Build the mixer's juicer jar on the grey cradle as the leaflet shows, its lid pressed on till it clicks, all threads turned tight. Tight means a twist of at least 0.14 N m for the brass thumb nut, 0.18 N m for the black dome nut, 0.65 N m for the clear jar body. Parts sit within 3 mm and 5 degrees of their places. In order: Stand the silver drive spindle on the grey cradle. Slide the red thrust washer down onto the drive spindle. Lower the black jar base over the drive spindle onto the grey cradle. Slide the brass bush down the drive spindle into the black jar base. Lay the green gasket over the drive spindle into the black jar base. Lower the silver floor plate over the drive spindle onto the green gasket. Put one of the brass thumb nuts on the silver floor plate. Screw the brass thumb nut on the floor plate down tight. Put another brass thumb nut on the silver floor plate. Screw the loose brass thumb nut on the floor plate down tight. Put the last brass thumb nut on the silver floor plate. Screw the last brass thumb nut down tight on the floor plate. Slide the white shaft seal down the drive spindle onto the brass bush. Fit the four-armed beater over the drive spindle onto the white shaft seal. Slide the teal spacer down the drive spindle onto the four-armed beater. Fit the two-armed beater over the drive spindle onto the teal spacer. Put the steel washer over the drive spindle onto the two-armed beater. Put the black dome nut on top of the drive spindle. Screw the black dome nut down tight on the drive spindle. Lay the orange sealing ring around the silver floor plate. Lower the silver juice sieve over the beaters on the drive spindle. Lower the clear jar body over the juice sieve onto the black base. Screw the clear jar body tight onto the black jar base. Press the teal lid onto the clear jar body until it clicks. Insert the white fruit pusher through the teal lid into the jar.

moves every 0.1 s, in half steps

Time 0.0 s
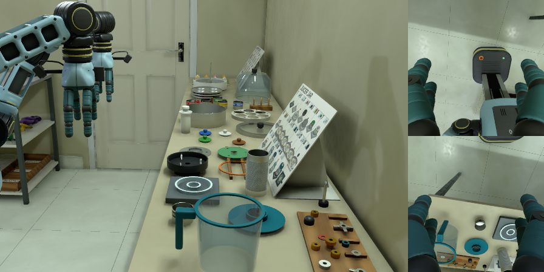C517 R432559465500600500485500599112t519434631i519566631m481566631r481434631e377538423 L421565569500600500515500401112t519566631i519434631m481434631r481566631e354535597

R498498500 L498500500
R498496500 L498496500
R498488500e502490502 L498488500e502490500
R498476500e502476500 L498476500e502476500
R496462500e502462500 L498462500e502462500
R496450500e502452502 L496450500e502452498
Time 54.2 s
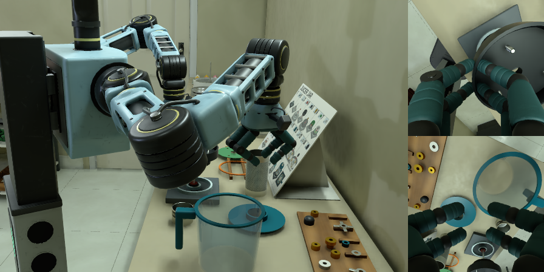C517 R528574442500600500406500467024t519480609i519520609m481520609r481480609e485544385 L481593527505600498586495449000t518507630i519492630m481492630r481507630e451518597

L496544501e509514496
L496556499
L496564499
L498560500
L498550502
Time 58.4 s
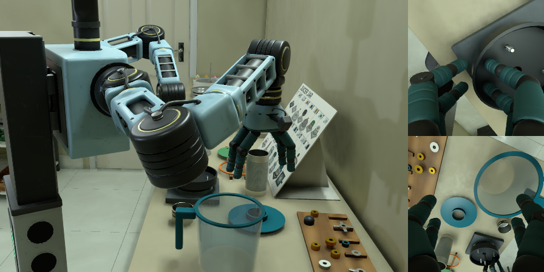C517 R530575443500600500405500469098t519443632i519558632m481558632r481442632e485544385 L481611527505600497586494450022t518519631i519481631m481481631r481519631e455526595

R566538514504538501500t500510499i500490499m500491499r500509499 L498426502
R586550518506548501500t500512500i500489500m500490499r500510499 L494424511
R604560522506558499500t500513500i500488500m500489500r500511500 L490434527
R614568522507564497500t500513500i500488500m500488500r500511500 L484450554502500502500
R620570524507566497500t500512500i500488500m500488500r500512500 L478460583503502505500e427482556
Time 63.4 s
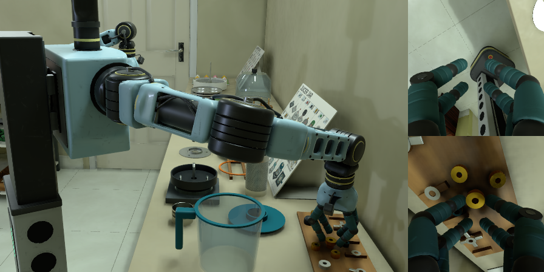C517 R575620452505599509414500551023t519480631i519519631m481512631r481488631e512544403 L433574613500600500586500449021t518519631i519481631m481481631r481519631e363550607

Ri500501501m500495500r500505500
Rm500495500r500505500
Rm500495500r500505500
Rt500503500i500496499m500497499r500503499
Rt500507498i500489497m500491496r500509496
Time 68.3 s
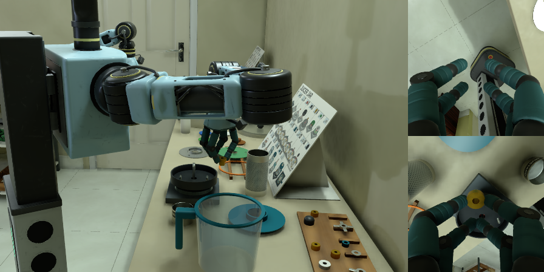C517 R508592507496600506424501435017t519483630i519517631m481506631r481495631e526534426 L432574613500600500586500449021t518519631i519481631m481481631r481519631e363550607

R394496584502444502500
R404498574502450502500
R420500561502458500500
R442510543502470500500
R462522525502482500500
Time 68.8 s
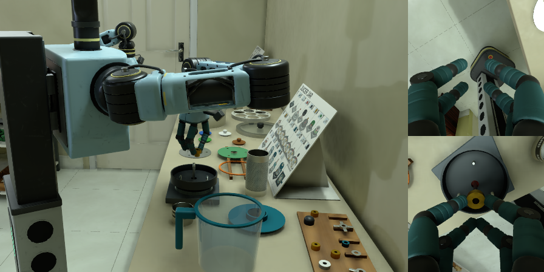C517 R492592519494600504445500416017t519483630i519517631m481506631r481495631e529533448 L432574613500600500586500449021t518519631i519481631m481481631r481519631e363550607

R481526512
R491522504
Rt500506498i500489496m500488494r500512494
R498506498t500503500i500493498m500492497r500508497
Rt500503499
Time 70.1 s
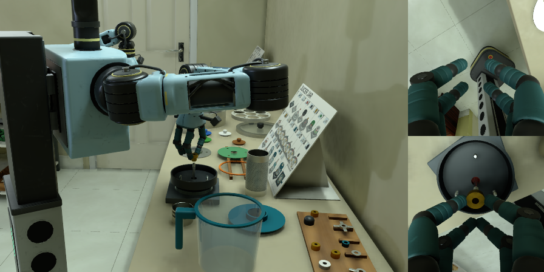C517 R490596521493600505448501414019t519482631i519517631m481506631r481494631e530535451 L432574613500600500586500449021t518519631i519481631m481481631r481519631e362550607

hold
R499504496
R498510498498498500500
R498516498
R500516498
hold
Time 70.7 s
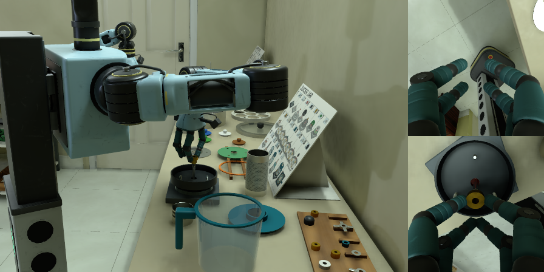C517 R490598521493600504449500414019t519482631i519517631m481506631r481494631e530536452 L432574613500600500586500449021t518519631i519481631m481481631r481519631e362550607

R499506496
hold
R498500498
hold
hold
R498512498
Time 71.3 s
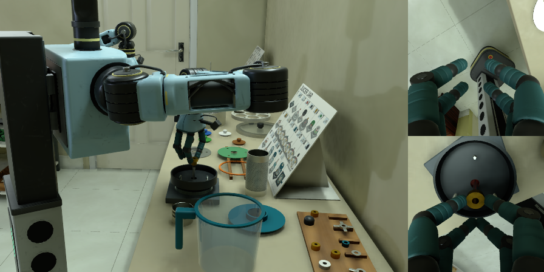C517 R490599521493600504449500414019t519482631i519517631m481506631r481494631e530536452 L432574613500600500586500449021t518519631i519481631m481481631r481519631e362550607

R498526498
R498542498
R498550498
R499550496t500505499m500491496r500509496
R499544496t500506498i500490497m500489495r500511495
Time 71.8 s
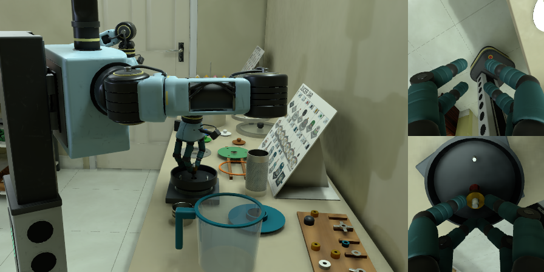C517 R490607521493600503449499414019t519482631i519517631m481506631r481494631e530540453 L432574613500600500586500449021t518519631i519481631m481481631r481519631e362550607

R501532496t500507498i500489496m500488494r500512494e499508504
R500524498t500506498i500491497m500490495r500510495
R500514498t500502500i500497499m500497499r500503499
Rt500499500i500501500m500502500r500499500
Rt500496500i500504500m500504500r500497500
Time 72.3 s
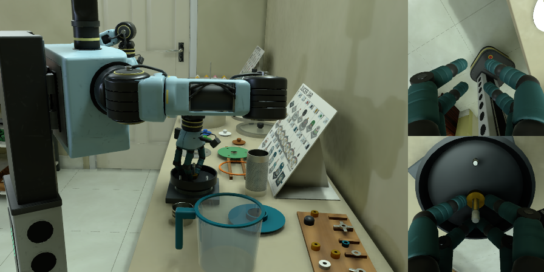C517 R490612521493600504449500414019t519482631i519518631m481507632r481493632e530542453 L432574613500600500586500449021t518519631i519481631m481481631r481519631e362549607

Rt500494500i500505500m500505500r500495500
Rt500488500i500512500m500518499r500482499
Rt500487500i500513500
Rt500488500i500513500m500512499
Ri500509500m500505500r500494500
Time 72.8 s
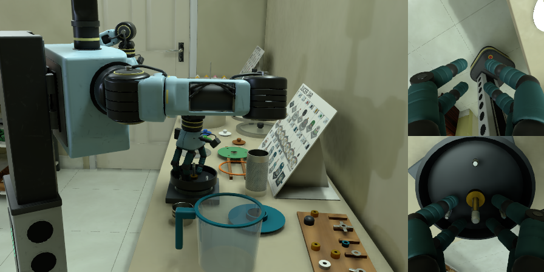C517 R490612521494600504449500414045t519468630i519529631m481523631r481477631e530542453 L432574613500600500586500449021t518519631i519481631m481481631r481519631e362549607

Rt500503500i500498500
R498500498t500504500
Rt500504501i500496501
Rt500504501i500496501
Rt500504500i500496500
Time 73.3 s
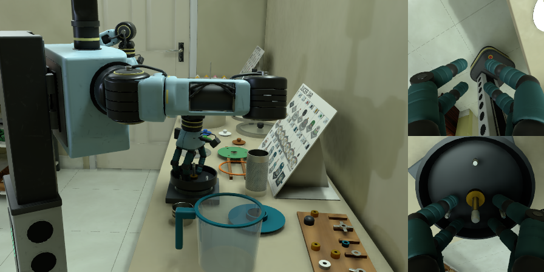C517 R490612521494600504449500414042t519471631i519529631m481525631r481475631e530542453 L432574613500600500586500449021t518519631i519481631m481481631r481519631e362549607

Rt500502500i500499500r500501500
Rt500504499i500493498m500494498r500507498 Lt500504501i500496501m500496501r500504501
Rt500507498i500488497m500488497r500512497 Lt500524504i500476504m500476504r500524504
Rt500510498i500484496m500485496r500515496 Lt500547498i500449497m500449497r500549498
Rt500509498i500487497 Lt500560487i500434484m500434484r500564485
Rt500507499r500506498 Lt500550481i500448481m500448481r500555478
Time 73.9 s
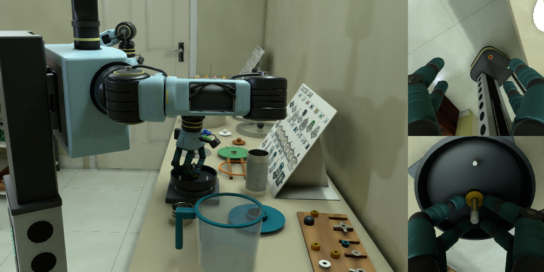C517 R490612521493600504449500414018t519481629i519515628m481512628r481488628e530542453 L432574613500600500586500449108t518563631i519439632m481439632r481560632e362549607

Rt500506499i500492498m500491498r500508498 Lt500530483i500467481m500467481
Rt500506499i500492498 Lt500514489r500516488
Rt500507499i500491498m500494499r500507499 Li500493494m500493494
Ri500490497m500495499
R498490498t500501500i500499500m500504502r500497502 L509502496500498500500t500487508i500513508m500513508r500487508
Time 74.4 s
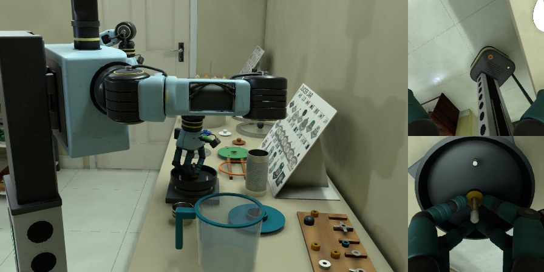C517 R490612521493600504449500414016t519482630i519515629m481506627r481494628e530542453 L432574613500600500586500449112t518593614i519408615m481408614r481591615e362549607

R498474498t500497501i500505502m500509504r500491504 L526506493500492500500t500487509
R500452498r500492503 L551514490500484500500t500487508i500513508m500513508r500487508
R501428496t500495501i500508502m500513502r500486502 L579522486500476500500t501500500i500500499m500500499r500500499
R503418495t500495501i500508501m500512501r500487501 L604528483500468500500t500491505i500512506m500512506r500488506
R507422487t500496500 L621534481500462500500t500495503i500505503m500505503r500496503
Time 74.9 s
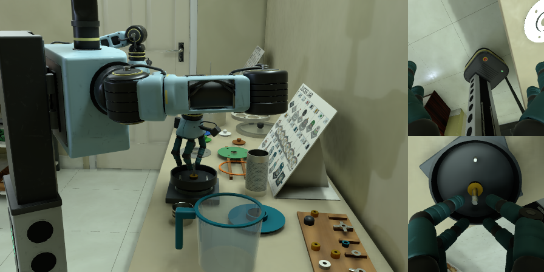C517 R490602521494600504449500414028t519478631i519521631m481520631r481480631e530537452 L443577612499600499591500459112t519580623i519420622m481420622r481579623e370543612

R518438475498500500500 L633538479502458498500t500490504i500513506m500513506r500487506
R536454457498500498500 L638540476503458497500t500499501i500500501m500500501r500501501
R555464436497500495500 L640540475501456496500t500494503i500507504m500507504r500492504e631446526
R569468417497500495500 L640540477501456496500t500503500i500496499m500496499r500504499
R580468405497500495500 L642540477501456496500r500503498
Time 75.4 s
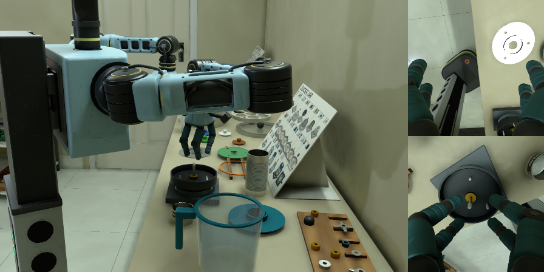C517 R498592512496600503449500414034t519475631i519525631m481525631r481475631e529533439 L471586608498600499599501488112t518571628i519430628m481429628r481570629e396531620

R584468395497500495500 L642540477501456496500t500504498
R581468390495500495500 L642540477503456497500t500501499m500498499
R576468385495500495500 L641540479503456497500
R569468380495500495500 L641540479501456496500
R561468376 L641540479501456496500
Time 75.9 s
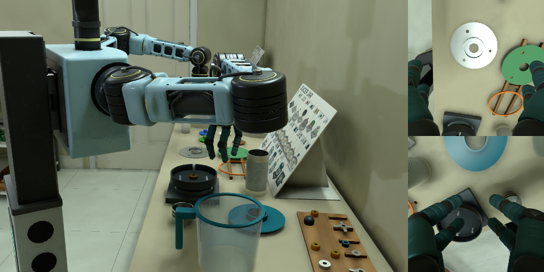C517 R513586493498600502449501414034t519475631i519525631m481525631r481475631e519535413 L497593605498600500599502516112t518575626i519425626m481425626r481575626e425529616

R552468370 L638542478501458496500
R544468368497500497500 L636546478503458495500
R535468366 L619556480503464495500
R531468365 L593570485503470497500
R526470370 L561576491501480496500
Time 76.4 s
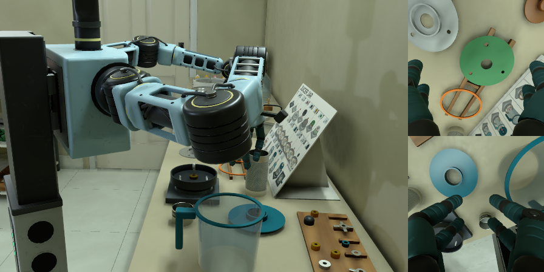C517 R524579464500600501449501414034t519475631i519525631m481525631r481475631e500540392 L525605600498600499590502544112t518575626i519425626m481425626r481575626e451536602

R521472382e415528455 L534570495
R515478403e435528470 L515556499e521526480
R510482424 L505540503503498497500e511516486
R507488446 L500524502
R506492464
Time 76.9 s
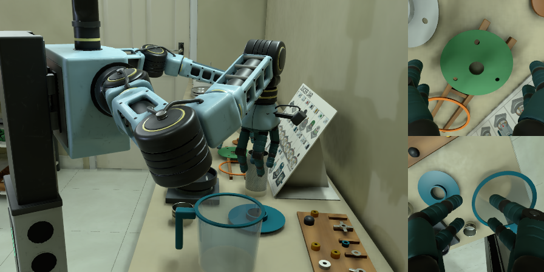C517 R528575445500600501449501414034t519475631i519525631m481525631r481475631e486545385 L530616600499600500587501549112t518575626i519425626m481425626r481575626e456542597

R503494478
L498500502
R499498496
hold
hold
hold
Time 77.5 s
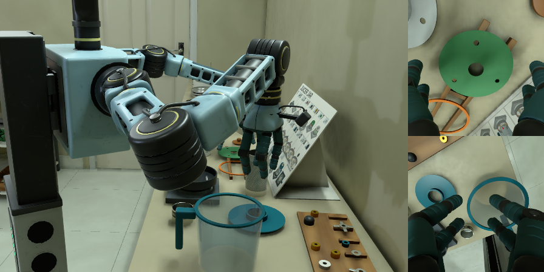C517 R528574442500600500449500414034t519475631i519525631m481525631r481475631e485545385 L530616600500600500587500549112t518575626i519425626m481425626r481575626e456542597

hold
hold
R495498505
hold
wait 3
L498512498
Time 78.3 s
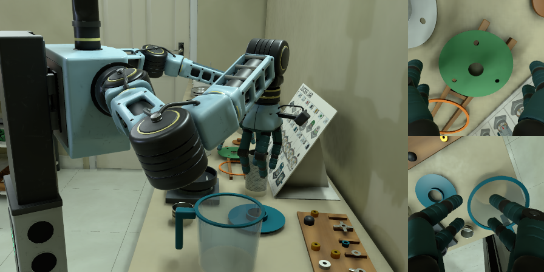C517 R528574442500600500449500414034t519475631i519525631m481525631r481475631e485545385 L530616600500600500587500549112t518575626i519425626m481425626r481575626e456542597

L499526496
L499534494
L499534496
L498528498
L498522502
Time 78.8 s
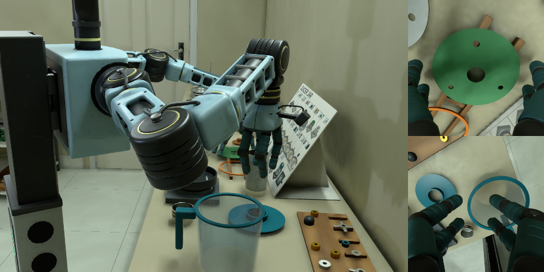C517 R528574442500600500449500414034t519475631i519525631m481525631r481475631e485545385 L531622599500600500587500549112t518575626i519425626m481425626r481575626e457546595

hold
hold
hold
Lt500494504i500507504m500506504r500495503
Lt500488505i500513505m500513505r500489505
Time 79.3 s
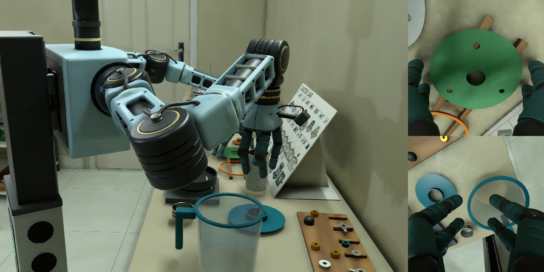C517 R528574442500600500449500414034t519475631i519525631m481525631r481475631e485545385 L531624599500600500587500549112t518572628i519428628m481428628r481573627e457547595

Lt500488504i500513504m500513504r500489505
Lt500489502i500511502m500512502r500490503
Lt500498501i500502501m500502501
Lt500494502i500507503m500508503r500492503
Lt500493503i500511504m500511504r500491503
L496492499
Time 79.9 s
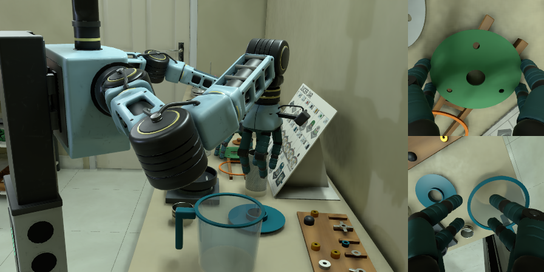C517 R528574442500600500449500414034t519475631i519525631m481525631r481475631e485545385 L531624599500600500587500549112t519564630i519435630m481435630r481565630e457546595

L498484500i500510503m500510503
L498476500
L498470500
L496470499
L496472501
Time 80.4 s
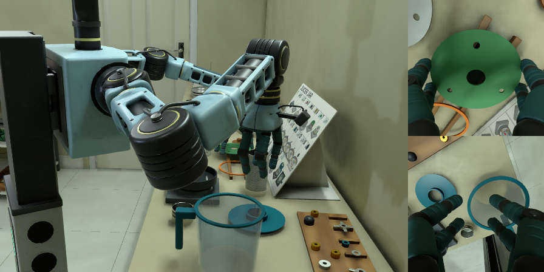C517 R528574442500600500449500414034t519475631i519525631m481525631r481475631e485545385 L531619599500600500587500549112t519564631i519436631m481435630r481565630e457544596

hold
hold
hold
hold
L498478500
L497458497498502500500
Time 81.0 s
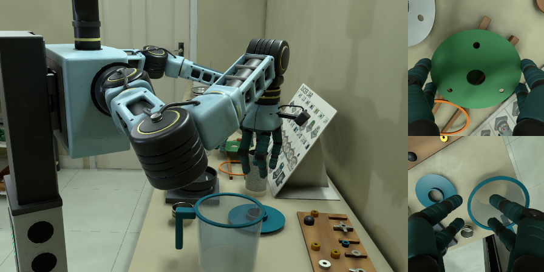C517 R528574442500600500449500414034t519475631i519525631m481525631r481475631e485545385 L531617599500600500587500549112t519564631i519436631m481435630r481565630e456543597

L490430488498504500500
L484414472500506500500
L470414447500510500500
L460426420500516500500
L447450395500520500500
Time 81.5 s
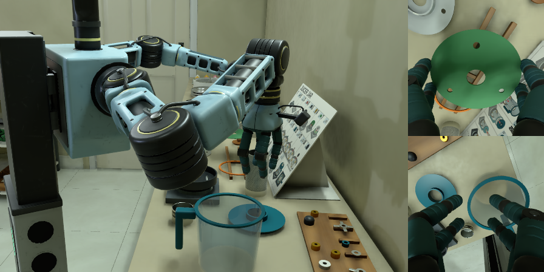C517 R528574442500600500449500414034t519475631i519525631m481525631r481475631e485545385 L527602591501600500590499544112t519564631i519436631m481435630r481565630e452534601

L440472377500522502500
L434486367500524502500
L433494363500526502500
L434494361500526502500e507478487
L434496361498526502500e515478479
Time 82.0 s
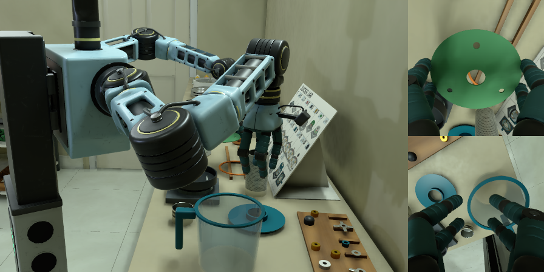C517 R528574442500600500449500414034t519475631i519525631m481525631r481475631e485545385 L516598566501600502596499529112t519564631i519436631m481435630r481565630e450528602

L433496363498526502500
L431498363498526502500
L431496363500526502500
L433496363500526502500
L437496372500524502500t499494502m501511504
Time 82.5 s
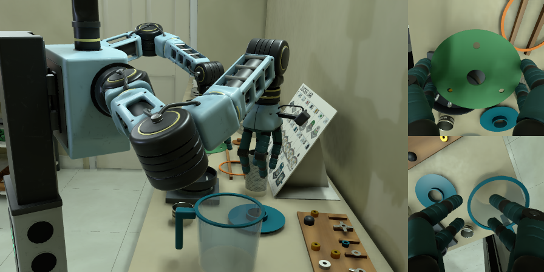C517 R528574442500600500449500414034t519475631i519525631m481525631r481475631e485545385 L503598538501600502599499511112t519564631i519436631m481435630r481565630e455524594

L443498384500522502500
L452508408498518500500
L464518431498514500500
L478532460
L488542481
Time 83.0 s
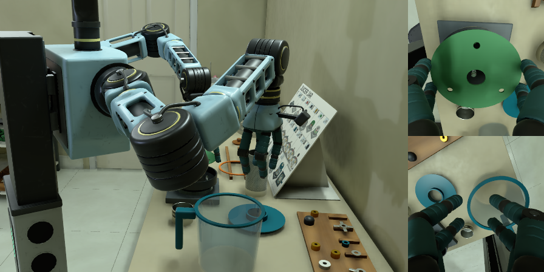C517 R528574442500600500449500414034t519475631i519525631m481525631r481475631e485545385 L495600520501600502600499499112t518564631i519436631m481435631r481565630e461524585

L493540494
L497530497
L496516499
hold
hold
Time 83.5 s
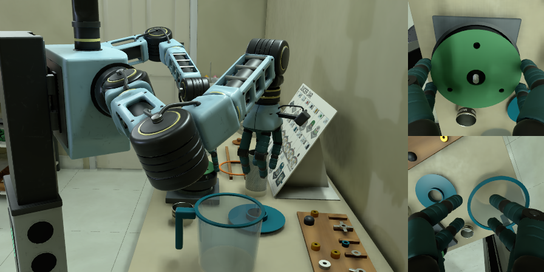C517 R528574442500600500449500414034t519475631i519525631m481525631r481475631e485545385 L494606519500600501600500499112t518564631i519436631m481435631r481565630e463527584

L498500502
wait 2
L498504502498500500500
L498508502498500502500
L498512502
L498514502
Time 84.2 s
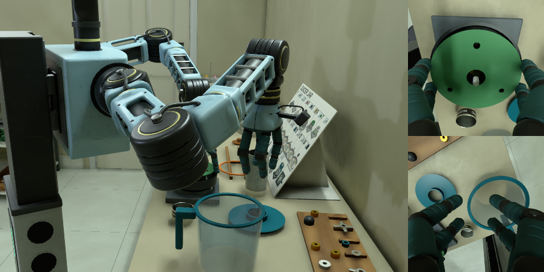C517 R528574442500600500449500414034t519475631i519525631m481525631r481475631e485545385 L494607519500600500600500499112t518564631i519436631m481435631r481565630e463528584

L498510502498500500500
Lt500495501i500507502m500508502r500494502
Lt500498501i500502501m500502501r500498501
Lt500501500i500499500m500499500r500501500
Lt500503500i500497500m500497499r500503500
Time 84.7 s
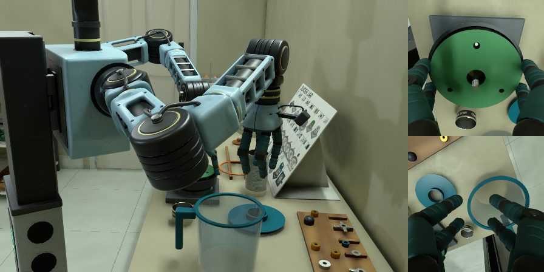C517 R528574442500600500449500414034t519475631i519525631m481525631r481475631e485545385 L494608519500600500600500499112t519565630i519435630m481434631r481566630e463528585

Lt500505498i500495498m500495498r500505498
Lt500508497i500493497m500492496r500507497
Lt500505497i500495497m500495497r500505497
Lt500502499m500498499r500502499
hold
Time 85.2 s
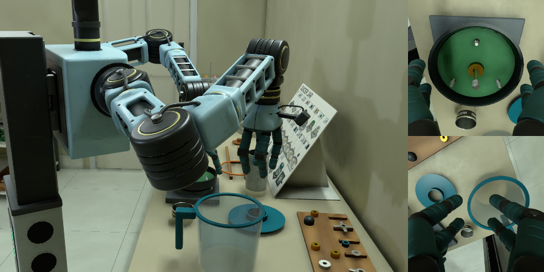C517 R528574442500600500449500414034t519475631i519525631m481525631r481475631e485545385 L494608519500600500600500499112t519572628i519428627m481428628r481572627e463528585

hold
L498484500
L498470500
L498452500
L498444502
L498448502
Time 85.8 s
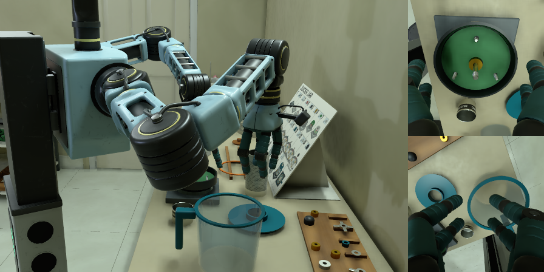C517 R528574442500600500449500414034t519475631i519525631m481525631r481475631e485545385 L494602519500600500600500499112t519572628i519428627m481428628r481572628e462526585

L498458502
L498474502
hold
hold
hold
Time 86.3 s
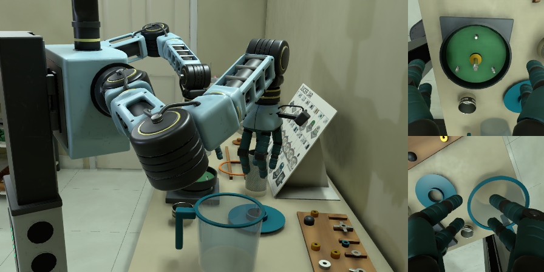C517 R528574442500600500449500414034t519475631i519525631m481525631r481475631e485545385 L494597519500600500600500499112t519572628i519428627m481428628r481572628e461523586

hold
Li500501501
Lt500498501i500502502m500502501r500498501
Lt500496502i500504503m500504502r500496502
Lt500495503i500505503m500505503r500495503
Lt500496502i500505502m500505502r500495502
Lm500503502r500497502
hold
